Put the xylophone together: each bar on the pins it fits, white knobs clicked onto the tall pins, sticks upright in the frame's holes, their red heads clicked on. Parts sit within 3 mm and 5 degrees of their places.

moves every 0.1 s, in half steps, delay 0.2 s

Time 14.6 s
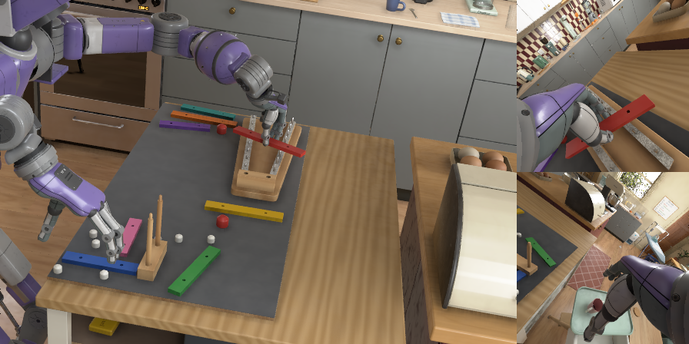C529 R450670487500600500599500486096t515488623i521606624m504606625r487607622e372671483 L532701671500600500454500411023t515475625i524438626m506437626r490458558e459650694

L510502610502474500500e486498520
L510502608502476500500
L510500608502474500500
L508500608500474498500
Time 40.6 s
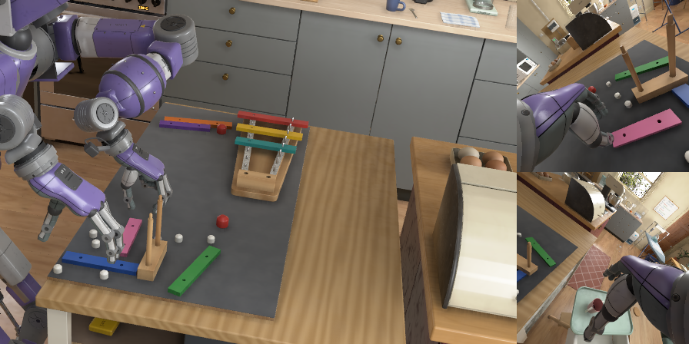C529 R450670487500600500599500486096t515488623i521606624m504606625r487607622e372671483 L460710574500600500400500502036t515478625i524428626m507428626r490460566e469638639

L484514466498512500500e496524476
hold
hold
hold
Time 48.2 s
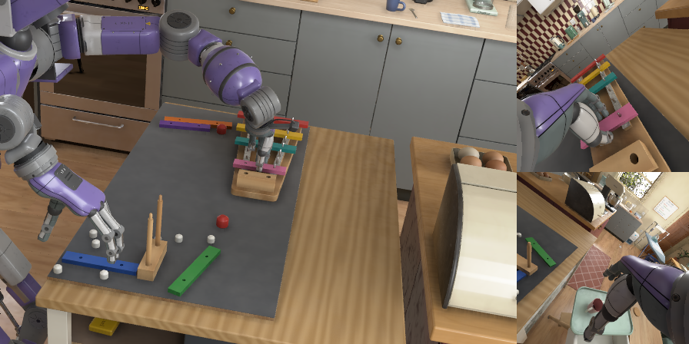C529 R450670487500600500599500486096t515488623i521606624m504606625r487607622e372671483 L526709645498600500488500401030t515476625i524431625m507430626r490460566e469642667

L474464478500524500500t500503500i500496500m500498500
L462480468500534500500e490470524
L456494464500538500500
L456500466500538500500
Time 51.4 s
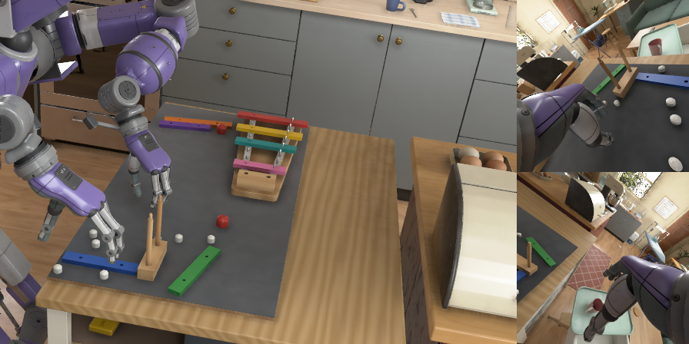C529 R450669487500600500599500486096t515488623i521606624m504606625r487607622e372671483 L462705580501600501427500568036t515479625i524427626m507428626r490460566e468630663

L476506450500538502500
L476506448500538500500
L476506450498538500500
L476506450498538500500
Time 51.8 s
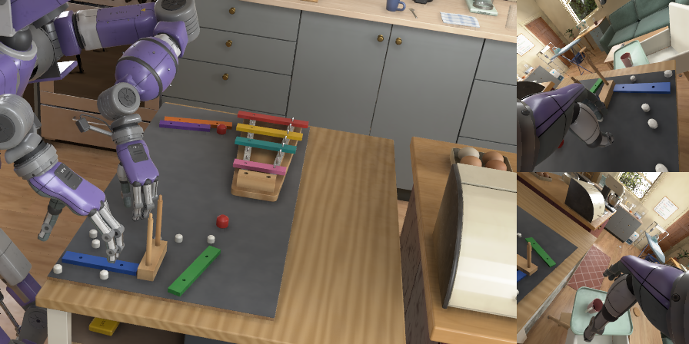C529 R450669487500600500599500486096t515488623i521606624m504606625r487607622e372671483 L458706570500600501446499584036t515479625i524427626m507428626r490460566e469630656

L476506452500536500500e498492460
L476506450500538502500e494488452
L476504448500538502500e494490454
L478506450498538500500e492490454
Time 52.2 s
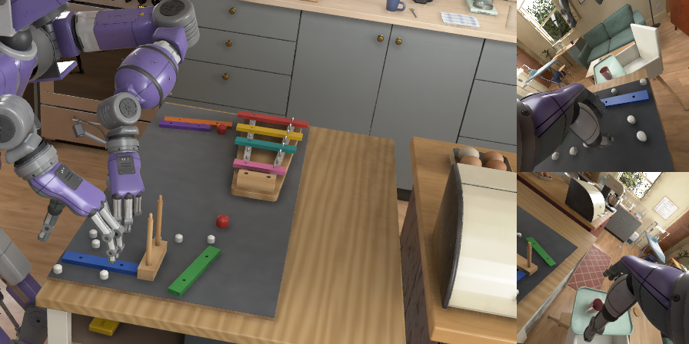C529 R450669487500600500599500486096t515488623i521606624m504606625r487607622e372671483 L452708559501600501472499596036t515479625i524427626m507428626r490460566e468629646

L478508450498538500500e490494450
L478510452500536500500
L482512462500528500500e498524464
L486518474498520500500e506538482
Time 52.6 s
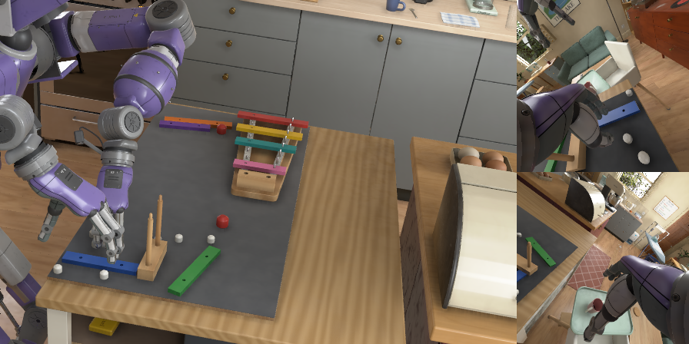C529 R450670487500600500599500486096t515488623i521606624m504606625r487607622e372671483 L447710547500600501504499600036t515479625i524427626m507428626r490460566e466628635

L494514486498512500500e506534494
L498504496500504500500
L500498500
hold
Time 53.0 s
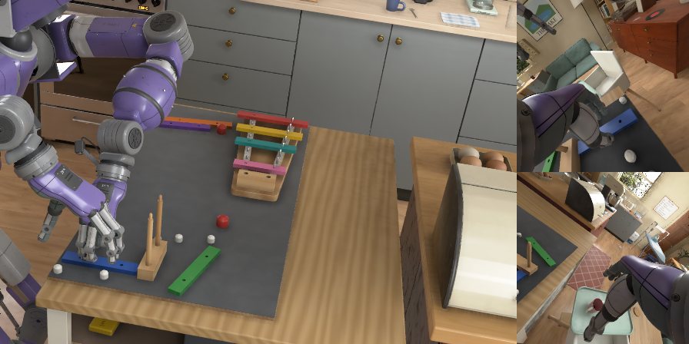C529 R450669487500600500599500486096t515488623i521606624m504606625r487607622e372671483 L445712543500600500514500599036t515479625i524427626m507428626r490460566e467634633

L500502502
L502514502e506524506
L504526500t500496500i500503500m499504500e508544504
L504528500t500493500i500506500m499506500
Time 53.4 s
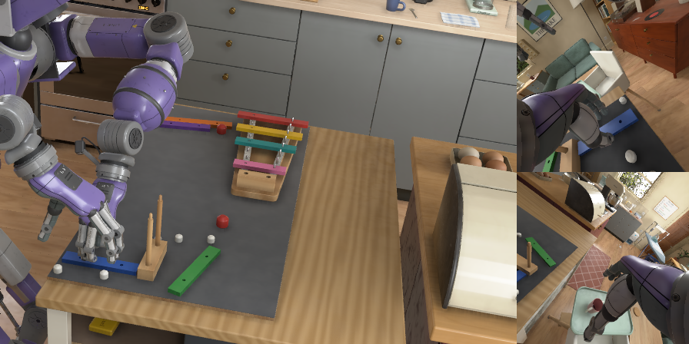C529 R450670487500600500599500486096t515488623i521606624m504606625r487607622e372671483 L445712543500600500514500599036t515479625i524427626m507428626r490460566e467636633

L502524500m500506500
L500516500t500494500i499506500m500506500
Lt500499500i499506500m500501499
Lt500497499i500501500m500502499
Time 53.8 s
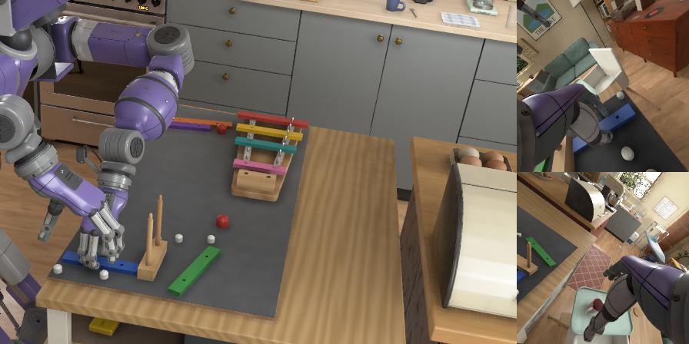C529 R450670487500600500599500486096t515488623i521606624m504606625r487607622e371671483 L445718543500600500514500599025t515473625i524433626m506433626r490460566e468641633

Lt501493498i500502499m500504498r500500499
Lt501491498i500503499m500505499r500500497
hold
L500496500r500500497
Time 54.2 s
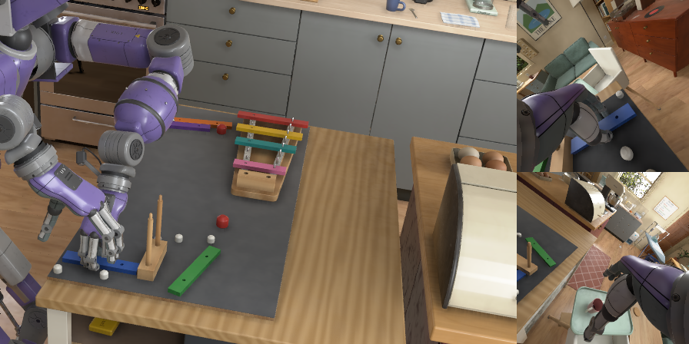C529 R450670487500600500599500486096t515488623i521606624m504606625r487607622e371671483 L445718543500600500514500599024t515473625i524434626m506435625r490460565e468641633

L500474500r500500497
L500444500
L500416500m500505498r500500497
Re500500500 L500398500e492442516
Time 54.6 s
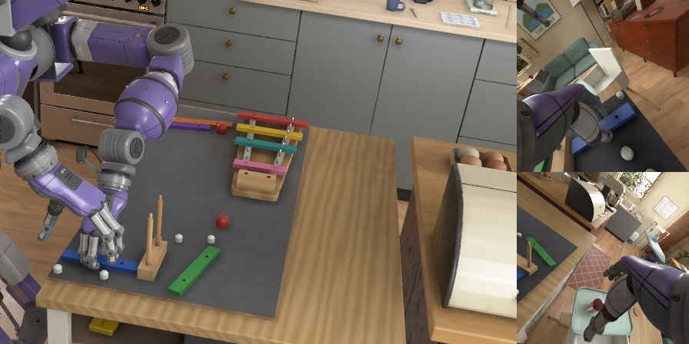C529 R450670487500600500599500486096t515488623i521606624m504606625r487607622e371671483 L445714543500600500514500599023t515473625i524434626m506435626r490460561e468638634

L500392500e490440518
L500390502500498500500r500499499e490448520
L504394508500494500500e488450522
L512398514500488502500e486448526
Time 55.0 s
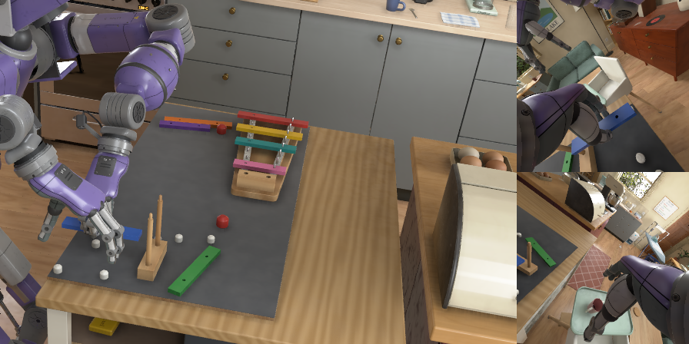C529 R450670487500600500599500486096t515488623i521606624m504606625r487607622e372671483 L445692543500600500514500599023t515473625i524434626m507435626r490460559e466626638

L522436530500478502500i499504499r500498499
L530474544500468500500
L534502550500464500500
L538510550500462500500
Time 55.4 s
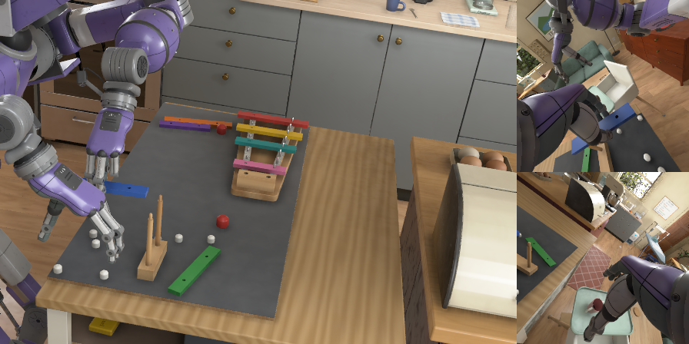C529 R450670487500600500599500486096t515488623i521606624m504606625r487607622e372671483 L450675550500600500497500600023t515473625i524434626m507435626r490457557e463616647

L536512550502462500500
L536512550502462500500e486474538
L536512550500462500500e486476538
L534510550500464500500
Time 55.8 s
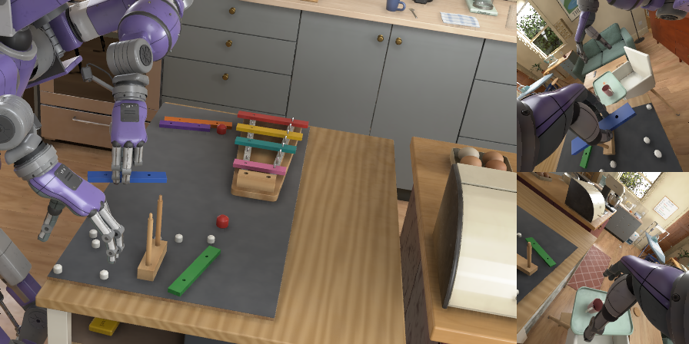C529 R450670487500600500599500486096t515488623i521606624m504606625r487607622e372671483 L458677561500600500469500595023t515473625i524434626m507435626r490457557e461611656

L536512552502462500500
L536512550502462500500
L534510548500464498500
L536512550500462498500
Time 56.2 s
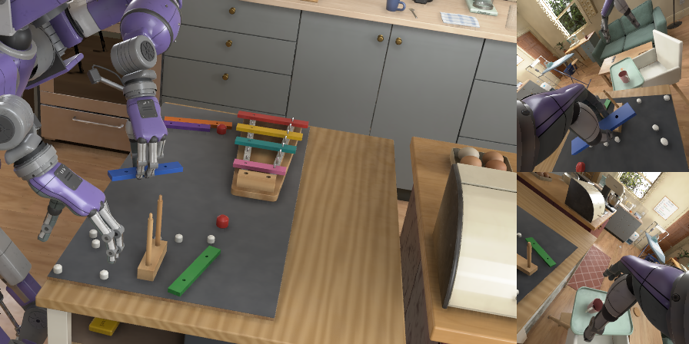C529 R450670487500600500599500486096t515488623i521606624m504606625r487607622e371671483 L464679570500600500447500585023t515473625i524434626m507435626r490457557e459609664

L536512550500462500500e492496526
L536510550502464500500e490494524
L534510550502464500500e494500524
L534512550500464500500e502516526
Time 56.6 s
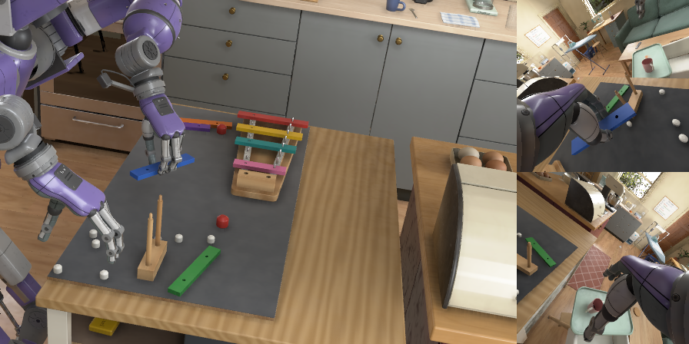C529 R450670487500600500599500486096t515488623i521606624m504606625r487607622e372671483 L472682581500600499425500566023t515473625i524434626m507435626r490457557e458609670

L536512550500462500500e506524528
L536512552502462500500e504522524
L534510550502464500500e498508518
L534512548502464500500
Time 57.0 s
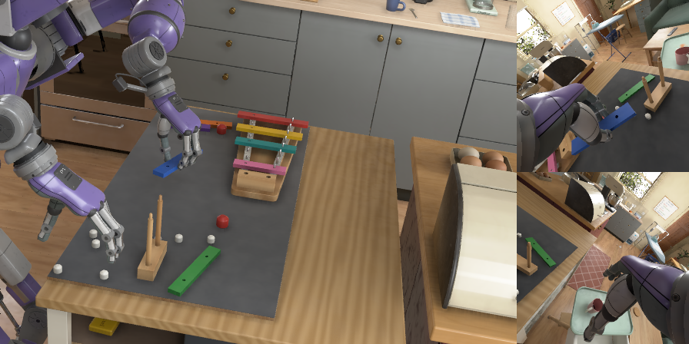C529 R450670487500600500599500486096t515488623i521606624m504606625r487607622e372671483 L480685593500600499409500542023t515473625i524434626m507435626r490457557e458613676

L536512550500462498500
L536512552500462500500
L536510550500462500500
L534510550502464500500
